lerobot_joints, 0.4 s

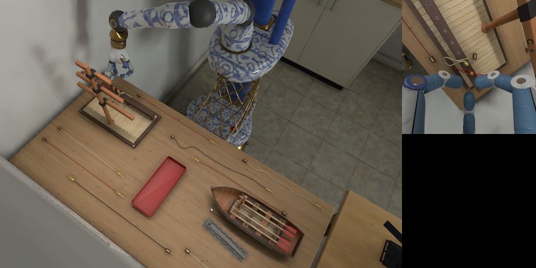R joints -1 57 -63 90 76 64 -25, 549 -313 160, 34 1 -94, 49 -85 17, 22, tips 0 -19 133, 16 9 132, -16 10 133. Torso joints 589. Base. Camera 1043 387 1152, -42 -22 -88, -55 83 6
{"j1.pos": -0.8, "j2.pos": 57.0, "j3.pos": -63.3, "j4.pos": 90.4, "j5.pos": 75.7, "j6.pos": 64.4, "j7.pos": -24.6, "grip.pos": 15, "thumb_x.pos": 0.0, "thumb_y.pos": -19.1, "thumb_z.pos": 132.6, "index_x.pos": 16.4, "index_y.pos": 9.2, "index_z.pos": 132.2, "middle_x.pos": -16.4, "middle_y.pos": 9.8, "middle_z.pos": 132.7, "t1.pos": 589.2, "forward.pos": 0.0, "left.pos": 0.0, "turn_left.pos": 0.0}

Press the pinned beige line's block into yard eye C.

{"j1.pos": -0.1, "j2.pos": 58.1, "j3.pos": -61.8, "j4.pos": 85.8, "j5.pos": 70.1, "j6.pos": 65.0, "j7.pos": -38.6, "grip.pos": 16, "thumb_x.pos": 0.0, "thumb_y.pos": -19.6, "thumb_z.pos": 132.6, "index_x.pos": 17.0, "index_y.pos": 9.4, "index_z.pos": 132.4, "middle_x.pos": -16.8, "middle_y.pos": 9.5, "middle_z.pos": 132.2, "t1.pos": 589.3, "forward.pos": 0.0, "left.pos": 0.0, "turn_left.pos": 0.0}
